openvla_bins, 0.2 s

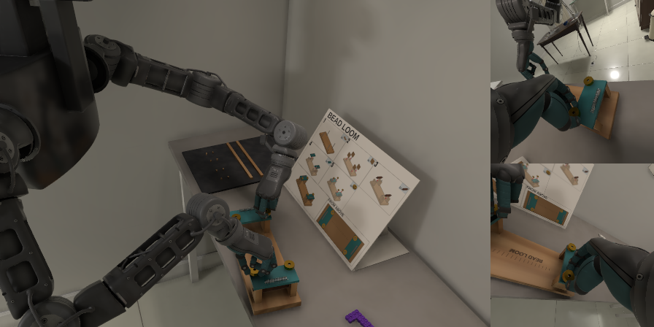R 24 252 994, -1 83 56, 100 -1 2, 18, tips 12 29 124, 24 63 125, 6 60 124, -10 42 56. L 58 131 1175, -1 82 57, 48 -50 72, 18, tips 16 -28 124, 24 -61 125, 7 -62 125, -10 -42 57. Base. Camera 866, 0 -83 -56

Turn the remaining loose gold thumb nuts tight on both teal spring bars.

128 128 128 128 183 164 8 128 128 128 128 128 128 128 128 128 128 128 128 128 128 128 127 182 165 9 128 128 128 128 128 128 128 128 128 128 127 127 128 128 128
